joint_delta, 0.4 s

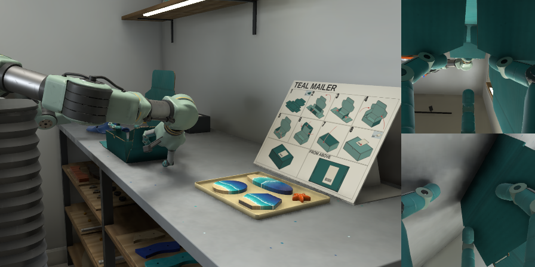R joints 69 53 -79 79 -67 70 83, 553 -214 57, 9 80 -59, 6 59 81, 78, tips 0 -47 146, 41 24 146, -41 23 147. L joints 43 31 -27 78 -98 96 24, 544 107 99, -1 -96 -29, 85 15 -51, 60, tips 0 38 146, 33 -19 147, -33 -18 146. Torso joints 361. Base. Camera 83 -1383 330, 45 88 -18, 89 -46 0

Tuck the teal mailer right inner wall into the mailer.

R516439514516527501516515t500491500i510506500m492505500 L499498498491499500496505t500507501i501501499m500500500 B500500500
